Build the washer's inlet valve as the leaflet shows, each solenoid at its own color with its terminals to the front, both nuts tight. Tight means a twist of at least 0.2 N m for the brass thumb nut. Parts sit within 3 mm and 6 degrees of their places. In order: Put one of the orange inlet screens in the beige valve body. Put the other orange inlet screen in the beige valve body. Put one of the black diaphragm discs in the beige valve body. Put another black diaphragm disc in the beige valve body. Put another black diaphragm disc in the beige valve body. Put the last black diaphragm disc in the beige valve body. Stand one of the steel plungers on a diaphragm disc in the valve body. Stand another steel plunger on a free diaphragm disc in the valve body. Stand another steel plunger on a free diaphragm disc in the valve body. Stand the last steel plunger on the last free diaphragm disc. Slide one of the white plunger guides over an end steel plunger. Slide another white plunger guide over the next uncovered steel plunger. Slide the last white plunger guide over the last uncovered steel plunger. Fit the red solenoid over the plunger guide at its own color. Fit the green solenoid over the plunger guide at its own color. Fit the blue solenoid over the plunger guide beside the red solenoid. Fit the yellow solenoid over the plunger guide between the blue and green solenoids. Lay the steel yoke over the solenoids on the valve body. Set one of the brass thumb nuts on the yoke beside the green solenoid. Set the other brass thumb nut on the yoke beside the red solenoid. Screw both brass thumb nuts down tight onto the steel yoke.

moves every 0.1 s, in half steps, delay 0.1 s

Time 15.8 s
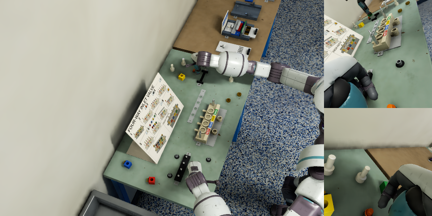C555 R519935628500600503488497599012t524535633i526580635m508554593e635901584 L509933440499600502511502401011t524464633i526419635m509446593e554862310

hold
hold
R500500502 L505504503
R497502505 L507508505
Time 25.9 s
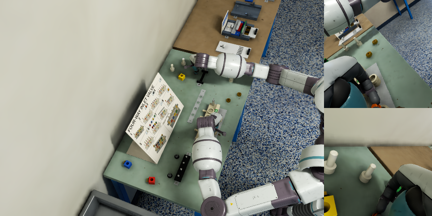C555 R517941631500600503488497599000t525543632i528569635m509556579e633902582 L540934514499600503460503408000t524457632i528431635m509444580e526884377

hold
L500516498
L500512498
L500508498
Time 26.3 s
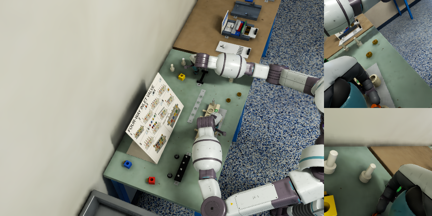C555 R517941631500600503488497599000t525543632i528569635m509556579e633902582 L540934514499600503460503408000t524458632i528431635m509444579e526884377

L498504498
L498500498
L498496498
L500494498
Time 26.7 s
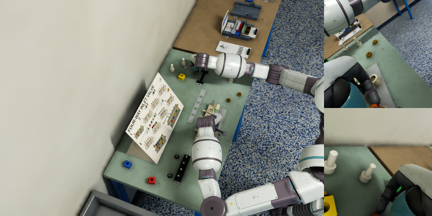C555 R517941631500600503488497599000t525543632i528569635m509556579e633902582 L540933514499600503460502408000t524457632i527430636m509444579e526884377

L500494500t501496498i500504498
Lt501498499i500503498m500500501
L500502502m500501503
Rt500504499i501494497m500500499 Lt501497499
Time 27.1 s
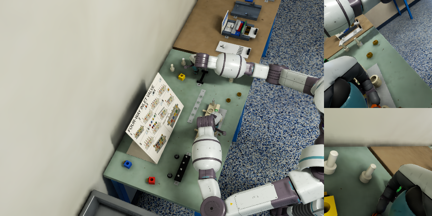C555 R517941631500600503488497599000t525543632i528569635m509556579e633902582 L540932514499600503460502408000t524457633i527431636m509444579e526884377

L500504500m500500503
hold
hold
hold
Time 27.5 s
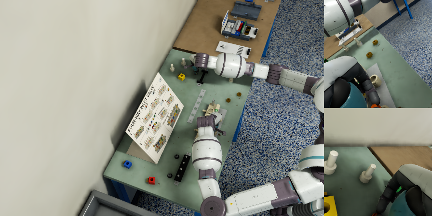C555 R517941631500600503488497599000t524543633i527569635m509556578e633902582 L540933514499600503460502408000t524457633i527431636m509445583e526884377

hold
L500502500499500494500
L502502498498500490500
L502502498495500489500
L502502498495500489500
L500502500498500492500
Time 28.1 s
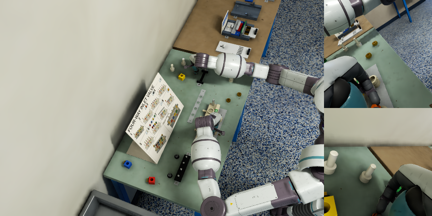C555 R517941631500600503488497599000t524543633i527569635m509556578e633902582 L540933513505600501460503408000t524457633i527431636m509445583e526884378

L500504500
hold
L500502500
L500504500
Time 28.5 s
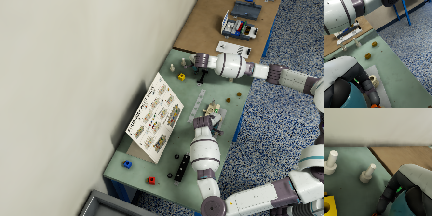C555 R517941631500600503488497599000t524543633i527569635m509556578e633902582 L540933513508600500460503408000t524457633i527431636m509445583e526885378

L500508500
L500512500
L500516500
L498514500
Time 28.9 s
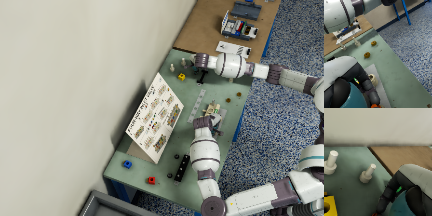C555 R517941631500600503488497599000t524543633i527569635m509556578e633902582 L541936513508600500460503408000t524457633i527431636m509445583e527886378

L498512500
hold
Lm500501501
Lt501496499m500501500
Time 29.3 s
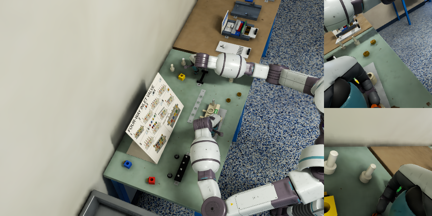C555 R517941631500600503488497599000t524543633i527569635m509556578e633902582 L540937513508600500460503408000t524457633i527431636m509445583e527887377

Lt501495498i501504498m500500499
R500502500 Lt501496499i501503499
R500490498 L500502500t500499500i500501500
R500476490500498500500 L500500500t500501500i499500500m500500501
R501462469500488500500t500504499i501496498 Li500499500
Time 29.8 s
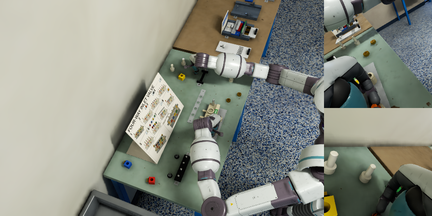C555 R517939630500600503487497599000t524542633i528568634m509556578e633902583 L540937513508600500460503408000t524458633i527430636m509445582e527887377

R504460444500476500500t500503499i500498499m500500501e530498516 Lt500501500i500498500
R506464421500458500500t500502499i500499499m500500503e548500522 Lt500501500
R508470408500442500500t500503499i500498499m500499503e561500523 Lt500504500i499496500
R506474402500432500500e563498523 Lt500507500i498491499m500501503
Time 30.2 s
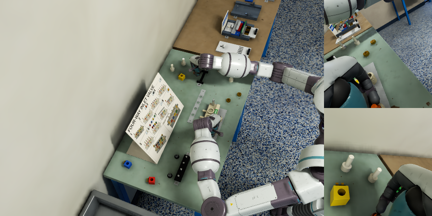C555 R518932615499600504461496592000t524542633i528569634m509555581e642902587 L540937513508600500460503408003t524460633i527428636m509445583e527887377

R506478402498430500500t501504499m500500499e559494523 L500498500t500501500i499496499m500501506
R508482402498428498500t501505498i501497498 L500488498t501502501i500497500m500500507
R508480400498428498500i501496498m500501498 L497474495t501504500i500496500m500500505
R506476400498428500500 L493468477500498500500t500504500m500500503e495476477
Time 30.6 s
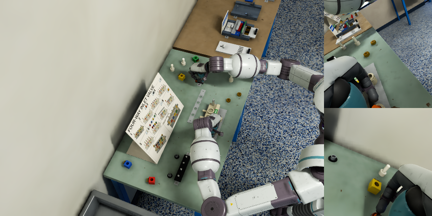C555 R519927595498600504421496561000t524543634i528569634m509556580e653900591 L540934513508600500460503408010t524464633i526422635m509446590e527885377

R508480402496430501500t501506497i501495498 L490472455500496500500t500502500m500500502
R512480401496430501500 L481482426500490500500t500499500
R516478400496428501500 L472492406500486502500
R520478401498428500500 L460500396500482502500
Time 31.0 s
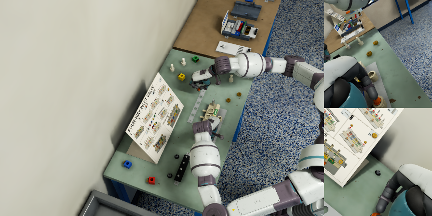C555 R521923574496600502401496516000t524543634i528569635m509556579e658897594 L536930499507600501466503406013t524465633i526419635m509446592e528881362

R523476404498428498500 L448502399500482502500e528474397
R528478407498428498500 L436504408498482502500
R535478410496430499500 L426506419498482502500
R546480415496430499500 L416506427498480502500
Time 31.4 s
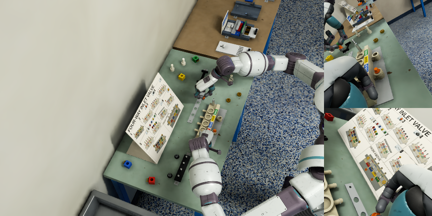C555 R527918555496600500406496466000t524543634i528569635m509556579e658894596 L524930480505600502479503402012t524465633i526419635m509446592e534877343

R554480422498428498500 L408504431498480502500
R562486428498430498500 L405502436500482502500e515478460
R563500434498434498500 L405504442500482502500m500500501
R555522446497440497500 L401504445499480504500
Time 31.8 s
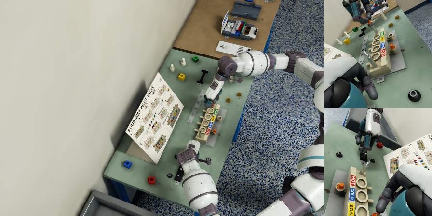C555 R540915539496600498433495426000t524543634i528569635m509556579e659893597 L504931467503600503493503400012t524465633i526419635m509446593e538873334

R544544457497448497500 L402504447499480504500
R529564473497460497500 L400506447499482504500
R517572484498472498500 L402508447498482502500
R506558492500484498500t501505498i500496498 L413512452498484502500e500492498
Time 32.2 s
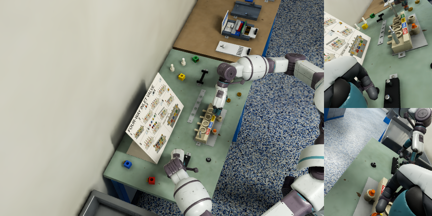C555 R547926533497600495458495409000t524543634i528569635m509556579e659897594 L483932456501600503506503400012t524465633i526419635m509446593e539872332

R503542497t501503498i500497499 L427516459498488502500e498494500
R500520500i500498499m500499502 L449520473
R500510500t500503499m500499503 L470524484
Rt500503499m500499503 L488516494
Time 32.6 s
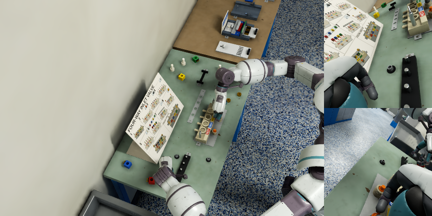C555 R547932532498600495461495408000t525543633i527569635m509555581e659899593 L471936450501600503511502401012t524465633i526419635m509446593e539872333

Rm500500502
hold
hold
hold
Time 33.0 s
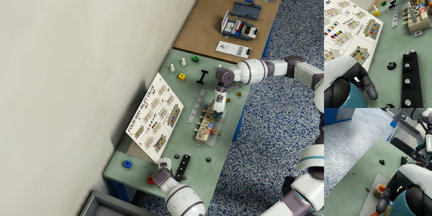C555 R547932532498600496460495408000t524543633i527569635m509555583e659899593 L471937449500600502511502401012t524465633i526419635m509446593e539872333

hold
hold
R498500500
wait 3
R502502502503500497500 L502504500
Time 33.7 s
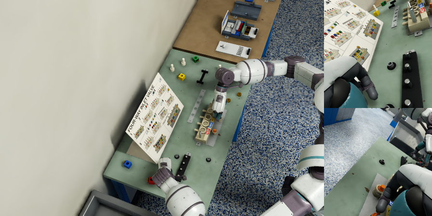C555 R547932532498600496460495408000t524543633i527569635m509555583e659899593 L471937449500600502511502401012t524465633i526419635m509446593e539872333

R503502503507500494500 L504508501
R502504502507500494500 L509514502500500502500
L509516502
R502506500 L509516502
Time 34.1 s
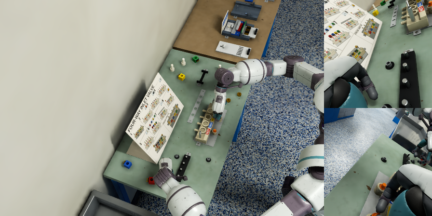C555 R547933533502600499460500408000t524543633i527569635m509555583e657898593 L472939450499600502511502401012t524465633i526419635m509446593e539873332

R500506500 L507514503
R500508500 L504514501
R500510500t501504498i500497499 L500512500t500499500i500502500
R500516498m500500499 L498508500t500496500i500505500
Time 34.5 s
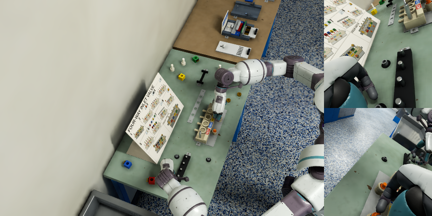C555 R547933533501600499460500408000t524542633i527569635m509555583e657898593 L473942450499600502511503401012t524465633i526419635m509446593e540874332

R500522498t501505498i501496499m500500498 L500506500
R500524498t500504499i500497499 Li501505500
R499524496t500505500m501500500 Lt500498500i501505500
Rm500500502 Li501505500
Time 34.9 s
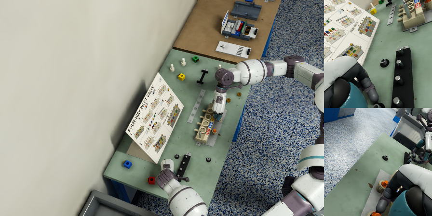C555 R548935534502600499460500408002t525539633i528567634m509555581e658899593 L474943450499600502511503401005t524461633i527425635m509446593e540875332

R496516493i500499500 Lt500498500i500505500
Rm500500502 Lt500497500i500505500
Lt500496500i500505500
Lt499500500i500501500
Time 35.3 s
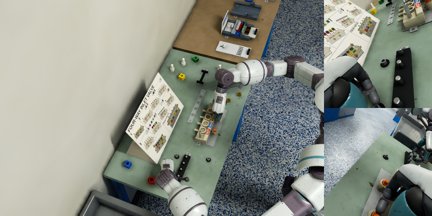C555 R548935534502600500460500408002t524539633i528566634m509555583e658899593 L474942450499600502511503401001t524459634i527430636m509446593e540875332

Lt500498499i500502498m500500498
Lt501496498i501504497m500501496
Lt501494498i501505497
Lm500500496
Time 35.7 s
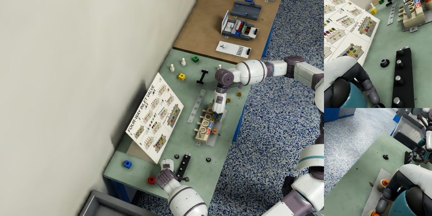C555 R548935534502600500460500408002t524539633i528566634m509555583e658899593 L474942450499600502511503401001t524459633i527430636m509447590e540875332

Lt501493497i501506497m500500496
L496504499m500500496
Lm500500496
L496504499
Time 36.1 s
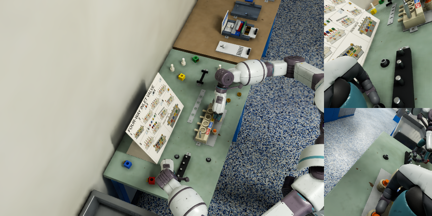C555 R548935534502600500460500408002t524539633i528566634m509555583e658899593 L474942450499600502511503401001t524459633i527430636m509446585e540875332

Lm500500496
hold
Lm500499497
R496512491
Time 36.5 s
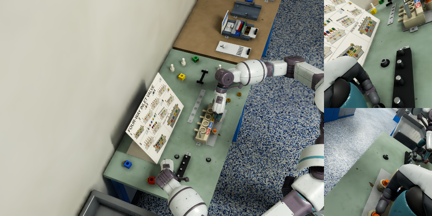C555 R548935534502600500460500408002t524539633i528566634m509555583e658899593 L473942450499600502511503401001t524459633i527430636m509445580e540875332

R496508491
R496504491 Lm500499498
R496496491
R496490491
R496488493
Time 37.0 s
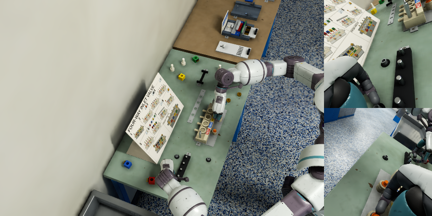C555 R548933533502600499460500408000t524541634i528567634m509555583e657899593 L473942450499600502511503401002t524459633i527430636m509444578e540875332

R499490494i500499499
R500490498t500505498i501496498m500500499
Rt500503499i501497499m500500498
R500500502m500500499
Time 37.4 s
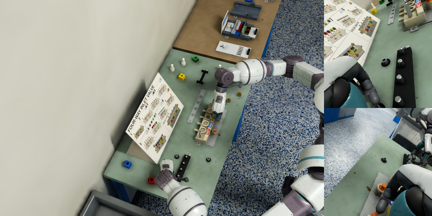C555 R547932532501600499460500408000t524543634i528568635m509555583e657898593 L473942450499600503511503401002t524459633i527430636m509444578e540875332

R500504502
Rm500500501
hold
hold
R498502500497500495500
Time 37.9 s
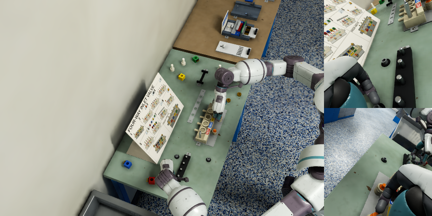C555 R547932533502600499460500408000t524543634i528568635m509555583e657898593 L473942450499600503511503401002t524459633i527430636m509444578e540875332

R496502501493500489500
R494502501493500487500
R494502501495500487500
R496502501495498487500
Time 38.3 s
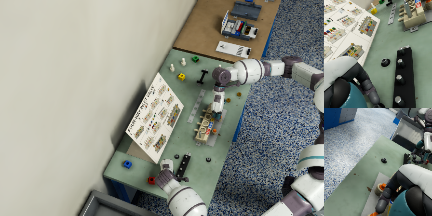C555 R547932533510599495460499408000t524543634i528568635m509555583e653899592 L473942450499600503511503401002t524459633i527430636m509444578e540875332

R495502503493500489500
R497502503496500493500
hold
hold
